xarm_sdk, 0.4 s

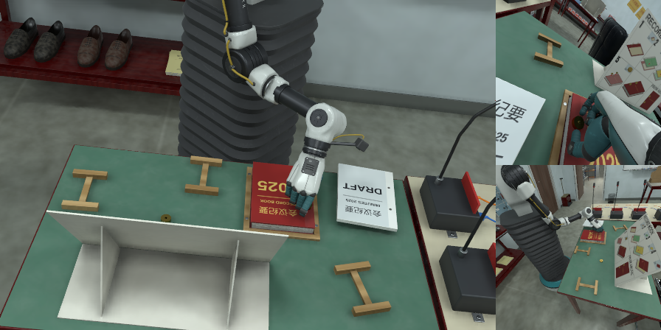R 482 -331 24, 0 0 -100, 40 -92 0, 17, tips 16 25 106, 17 71 107, 7 43 74, -10 40 65, -22 39 59. Base. Camera 942 -1207 991, -45 60 -66, 74 67 11
arm.set_servo_cartesian([481.7, -331.1, 23.5, 179.8, -0.2, 23.6])
arm.set_gripper_position(150)
arm.move_thumb(16.5, 24.9, 106.5)
arm.move_index(16.8, 70.7, 107.2)
arm.move_middle(6.6, 43.0, 73.9)
arm.move_ring(-9.8, 40.4, 65.0)
arm.move_little(-21.6, 38.8, 58.6)
base.move(0.0, 0.0, 0.0)

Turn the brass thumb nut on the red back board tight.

arm.set_servo_cartesian([481.6, -331.7, 27.5, 179.8, -0.2, 23.6])
arm.set_gripper_position(30)
arm.move_thumb(17.0, 33.1, 103.5)
arm.move_index(17.7, 62.4, 104.5)
arm.move_middle(6.6, 43.0, 70.9)
arm.move_ring(-9.8, 40.3, 63.1)
arm.move_little(-20.7, 39.0, 56.6)
base.move(0.0, 0.2, 0.0)
